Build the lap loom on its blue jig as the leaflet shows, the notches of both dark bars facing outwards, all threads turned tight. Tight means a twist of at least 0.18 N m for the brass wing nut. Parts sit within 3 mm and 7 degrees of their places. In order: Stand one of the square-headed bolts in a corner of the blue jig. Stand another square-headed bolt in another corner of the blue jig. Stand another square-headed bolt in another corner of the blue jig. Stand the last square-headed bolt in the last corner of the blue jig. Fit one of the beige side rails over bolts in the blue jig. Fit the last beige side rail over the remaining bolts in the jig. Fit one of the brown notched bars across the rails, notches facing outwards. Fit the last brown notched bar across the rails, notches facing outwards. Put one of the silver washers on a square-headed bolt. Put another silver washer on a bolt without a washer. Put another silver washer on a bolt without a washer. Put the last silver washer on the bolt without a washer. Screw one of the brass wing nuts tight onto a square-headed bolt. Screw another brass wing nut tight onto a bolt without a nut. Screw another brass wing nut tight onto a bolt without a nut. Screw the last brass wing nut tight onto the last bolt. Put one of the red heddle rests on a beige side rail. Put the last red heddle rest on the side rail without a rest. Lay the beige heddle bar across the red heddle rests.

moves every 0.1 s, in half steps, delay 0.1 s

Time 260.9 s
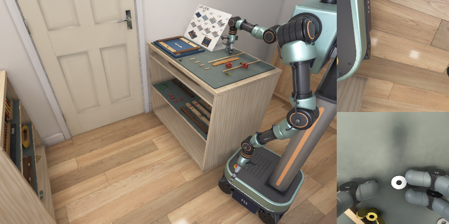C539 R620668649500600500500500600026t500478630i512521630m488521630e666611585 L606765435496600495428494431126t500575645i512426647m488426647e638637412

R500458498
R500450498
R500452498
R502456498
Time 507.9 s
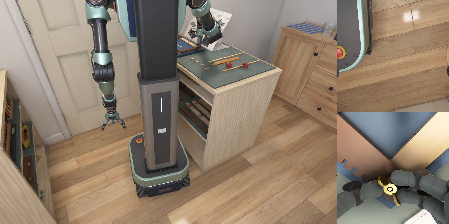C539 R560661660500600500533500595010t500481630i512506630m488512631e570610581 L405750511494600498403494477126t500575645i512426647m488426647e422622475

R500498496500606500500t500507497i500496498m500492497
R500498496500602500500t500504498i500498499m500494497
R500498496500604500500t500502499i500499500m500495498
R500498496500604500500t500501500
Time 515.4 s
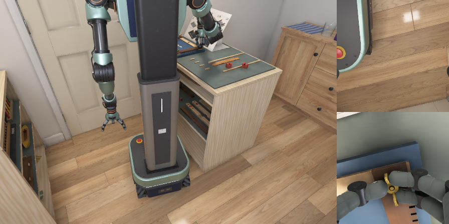C539 R561661659500600500532500405004t500486629i512504629m488509631e570610581 L405750511494600498403494477126t500575645i512426647m488426647e422622475

R496492496500488500500t500499500i500501500m500501500
R496488498500486500500t500498500i500502500m500502500
R496478498500478500500t500497500i500504500m500504500
R496472498502464500500t500496500i500505500m500505500
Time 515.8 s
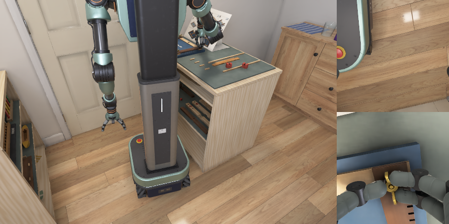C539 R560660659500600500539500408006t500485629i512505630m488510632e570610581 L405750511494600498403494477126t500575645i512426647m488426647e422622475

R498474498500434500500t500494500i500513500m500509499
R500482498500404500500t500497500i500511501
R500490500500388500500i500509501
R500494500500380500500m500502500
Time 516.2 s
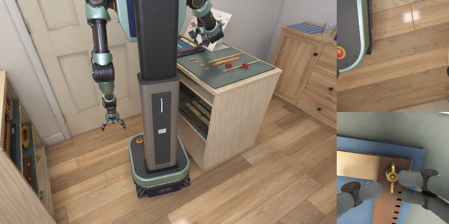C539 R560656659500600500573500432020t500479629i512515630m488518631e571609581 L405750511494600498403494477126t500575645i512426647m488426647e422622475

R500498498500380500500
R500498498500380500500
R500498498500380500500
R498498500500382500500
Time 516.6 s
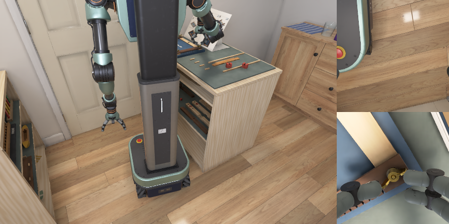C539 R560656659500600500599500511023t500479629i512519630m488520631e571609582 L405750511494600498403494477126t500575645i512426647m488426647e422622475

R498498500500380500500
R498498498500380500500
R500496498500378500500
R500496498500380502500
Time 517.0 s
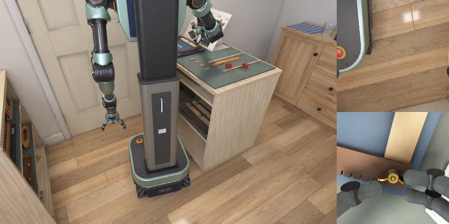C539 R560656660500600500558500581023t500479629i512519630m488520631e571609582 L405750511494600498403494477126t500575645i512426647m488426647e422622475

R498498498500380502500
R498500498500380500500
R498508498500402500500
R498518498500426500500
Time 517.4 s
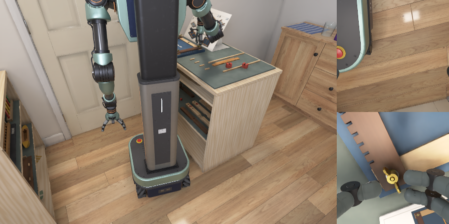C539 R560656660500600499478500597023t500479629i512519630m488520631e571609582 L405750511494600498403494477126t500575645i512426647m488426647e422622475

R498522498500456500500
R500520498500480500500
R500514498
hold
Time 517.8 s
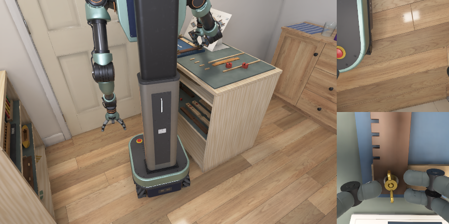C539 R560660660500600499444501583023t500479629i512519630m488520631e569610582 L405750511494600498403494477126t500575645i512426647m488426647e422622475

R500500498
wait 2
Rt500506500i500495500m500495500
R500498498502502500500
R500498498502506500500m500495500
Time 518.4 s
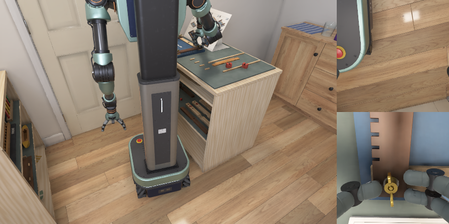C539 R560661660500600499444501583021t500480629i512519630m488519631e569610582 L405750511494600498403494477126t500575645i512426647m488426647e422622475

R500498498500510500500t500499500i500495500m500495500
R498498498500518500500i500495500m500495500
R498498498500530500500t500498500m500495500
R500498498500558500500i500495500m500495500
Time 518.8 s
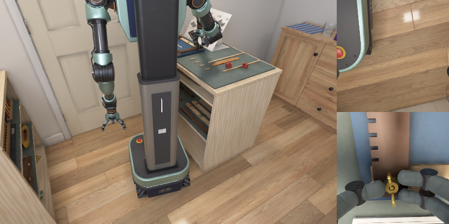C539 R560661660500600500450500587012t500483629i512512630m488513631e569610582 L405750511494600498403494477126t500575645i512426647m488426647e422622475

R502498500500584500500i500495500m500495500
R502498500500598500500i500495500m500499499
R502498498500604500500t500502500i500501500m500498499
R502498496500602500500t500509496i500496497m500493496
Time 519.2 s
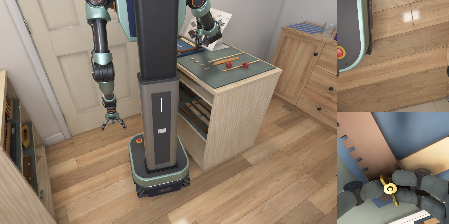C539 R560661660499600500500500600009t500482629i512507630m488510632e569610582 L405750511494600498403494477126t500575645i512426647m488426647e422622475

R501498494500604500500t500515491i500491493m500487492
R502498496500602500500t500518488i500487491m500483489
R502498496500602500500t500514491i500491495
R502498496500602500500t500516490i500489494m500482489
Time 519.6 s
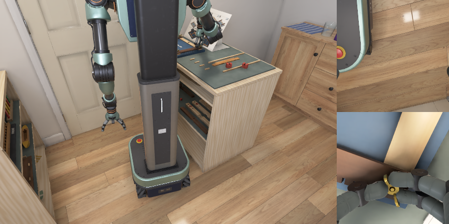C539 R560661660499600500566500575003t500486628i512504628m488510631e570610581 L405750511494600498403494477126t500575645i512426647m488426647e422622475

R502498496500600500500t500517489m500481488
R501498494500584500500i500489493
R499498494500564498500
R499498494500554498500
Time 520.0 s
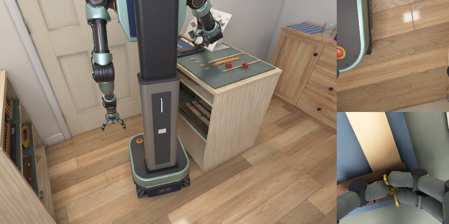C539 R560661660499600500598501518003t500487629i512504629m488510631e570610581 L405750511494600498403494477126t500575645i512426647m488426647e422622475

R499498494500550500500
R499498494500552500500
R499498494500552500500
R499498494500550500500
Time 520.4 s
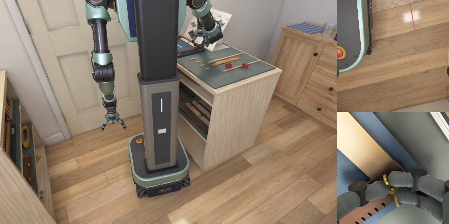C539 R561661660500600500598500481003t500487629i512504629m488510632e570610581 L405750511494600498403494477126t500575645i512426647m488426647e422622475

R497498494500548500500
R497498494500538498500
R497498494500528498500
R497498494500520500500
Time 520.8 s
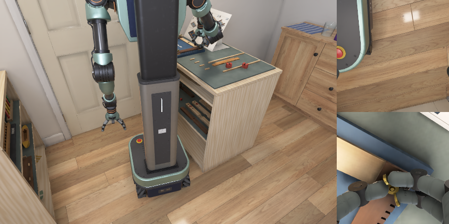C539 R561661660500600500587500451003t500487629i512503629m488510632e570610581 L405750511494600498403494477126t500575645i512426647m488426647e422622475

R497498494500518500500
R497498494500516500500
R500496498500496500500
R500496498500488500500
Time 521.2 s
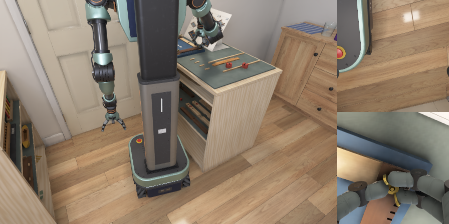C539 R561661660500600501580500440003t500487629i512503629m488510632e570610581 L405750511494600498403494477126t500575645i512426647m488426647e422622475

Rt500517489i500488491m500481487
hold
hold
R498498496500512500500t500514492i500490493m500483489
